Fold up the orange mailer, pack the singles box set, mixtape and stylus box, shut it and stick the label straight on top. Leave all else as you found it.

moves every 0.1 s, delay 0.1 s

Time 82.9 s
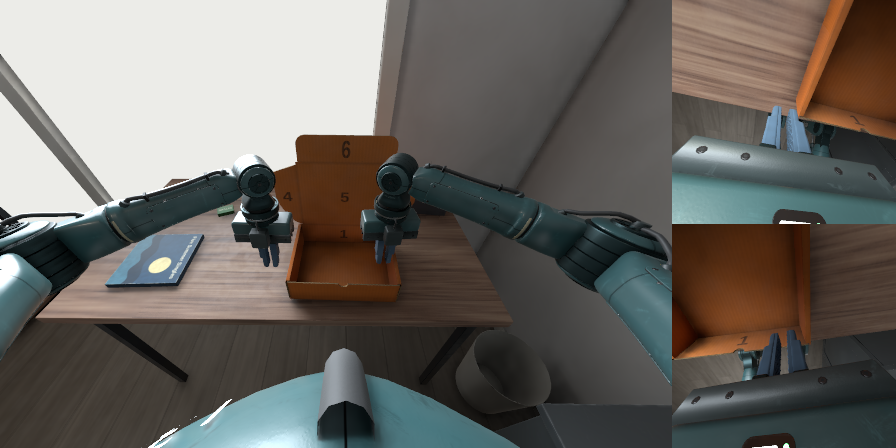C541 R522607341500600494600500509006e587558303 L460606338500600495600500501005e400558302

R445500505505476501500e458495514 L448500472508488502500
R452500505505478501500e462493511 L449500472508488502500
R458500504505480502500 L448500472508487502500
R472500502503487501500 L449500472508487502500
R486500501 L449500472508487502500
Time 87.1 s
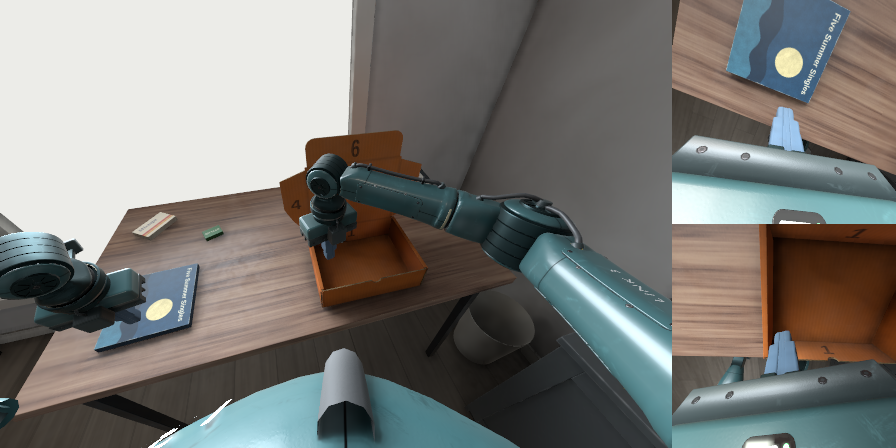C541 R494607344499600503587499550000e563556311 L403606308490597522590499544000e365535238

B501536471
B500535472
B500532474
B501530475
B501529477
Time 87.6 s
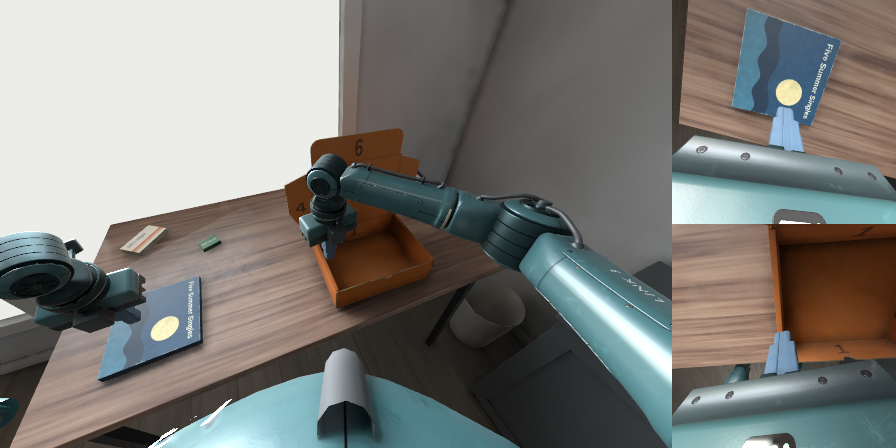C541 R494607344499600503587499550000e562556310 L403606308490597522590499544000e363535239

B500527479
B500523482
B500520484
B500517486
B500514488
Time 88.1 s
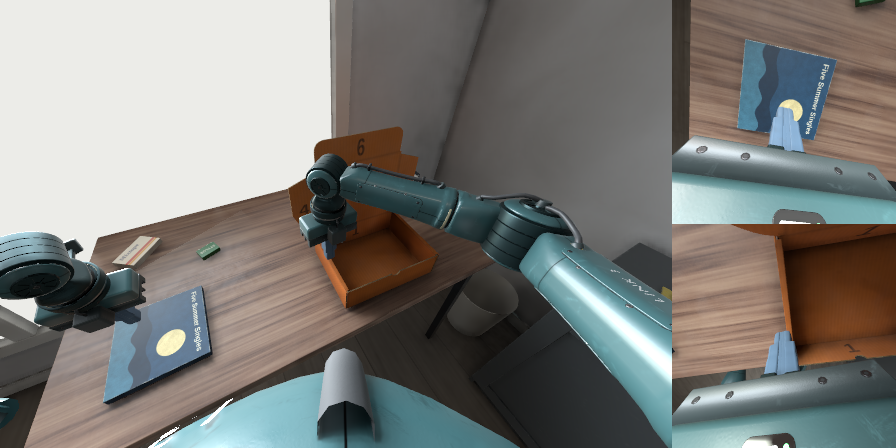C541 R494607344499600503587499550000e563556311 L403606308490597522590499544000e364535239

B500510491
B500507495
hold
hold
hold
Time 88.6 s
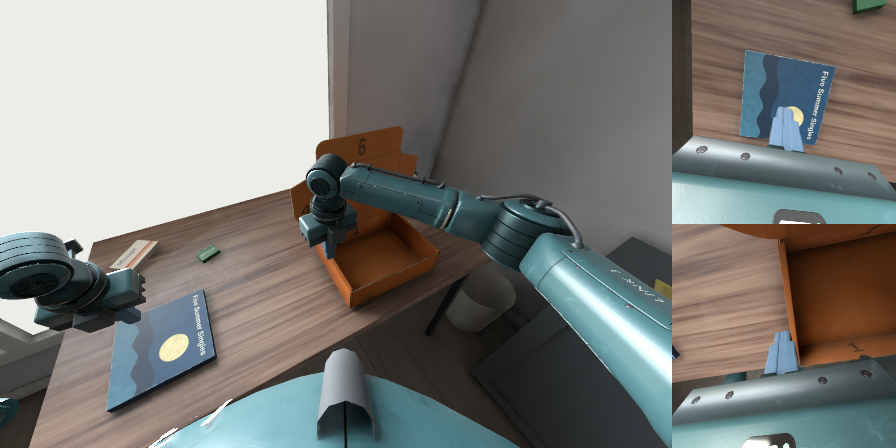C541 R494607344499600503587499550000e562556310 L403606308490597522590499544000e363535239

hold
hold
L501512502
L502524503
L503532505500501500500
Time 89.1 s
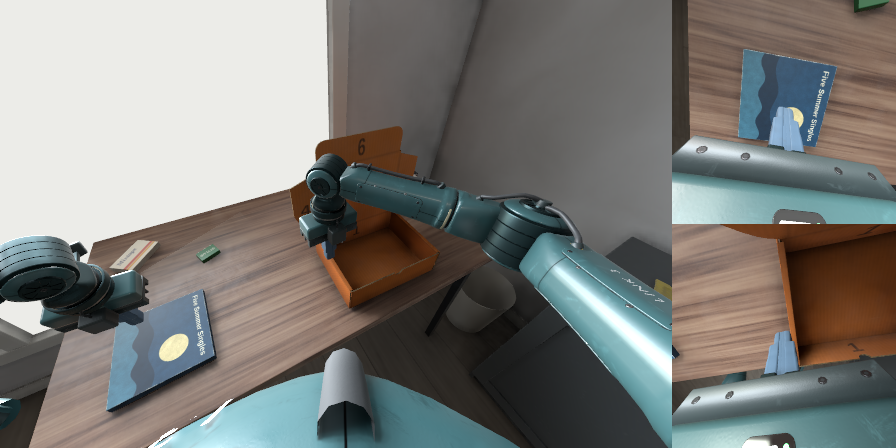C541 R494607344499600503587499550000e562556310 L403608309490597522590499544000e363536240

L504532505500501501500
L502520503
hold
L500500500
hold
L500502500
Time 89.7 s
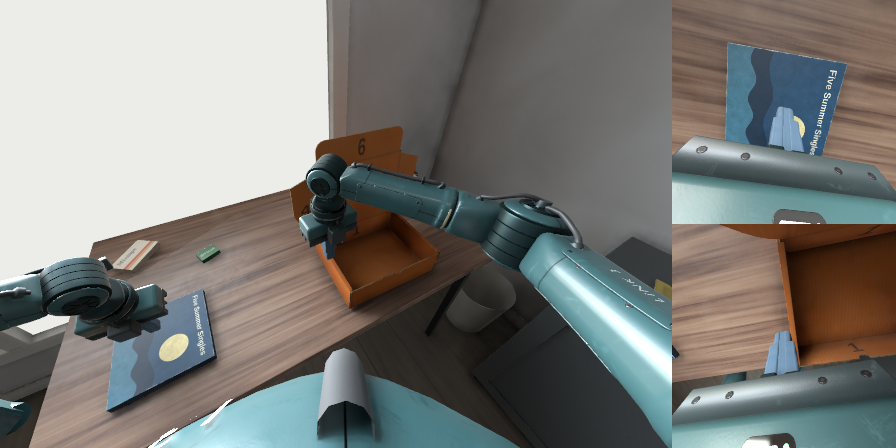C541 R494607344499600503587499550000e562556310 L405620311489597522590500543000e363541246

L500509499
L500518499
L500524499
L501524499
L500515499
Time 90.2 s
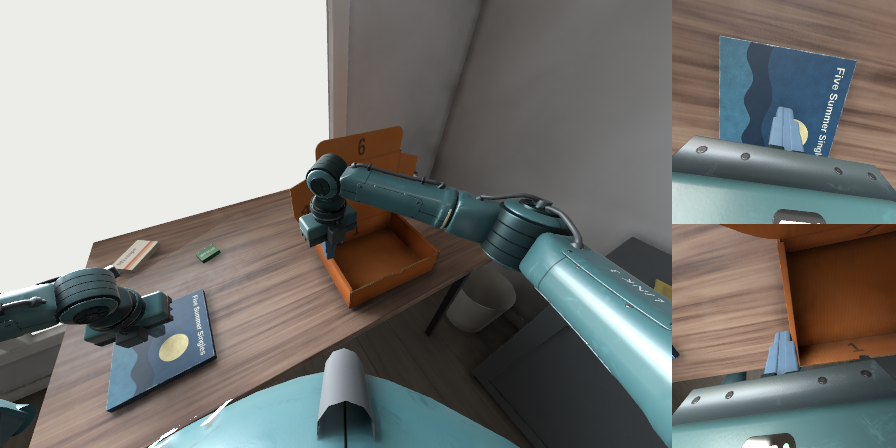C541 R494607344499600503587499550000e562556310 L405627310490597522590500543000e363543248

L500508500
hold
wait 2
L500507500
L503505500
L512504503
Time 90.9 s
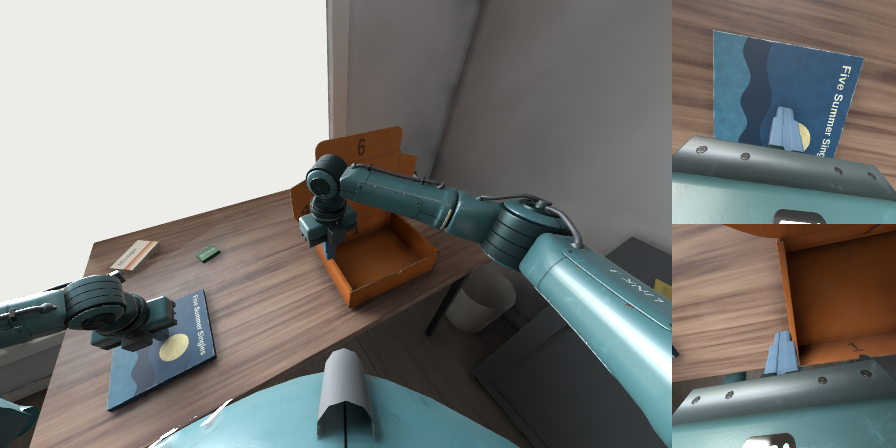C541 R494607344499600504587499550000e562556311 L405629311489597522590500543000e363544249

L524504506
L532503508500500500500
L537504509
L541504511
L541504510e517525534
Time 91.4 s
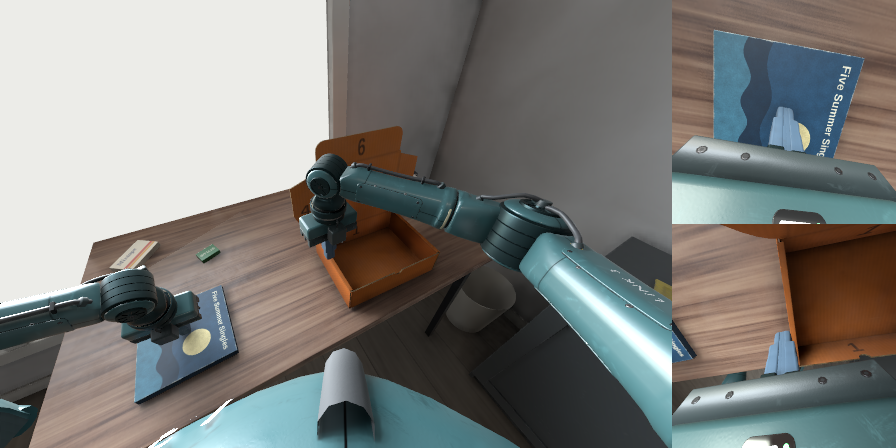C541 R494607344499600503587499550000e562556310 L418629314490597522590500544000e367553258

L540504510e520523534
L538504510e523523532
R498500499 L534504508500500501500e522520528
R493500497 L528502506
R478500491 L517495502499500499500
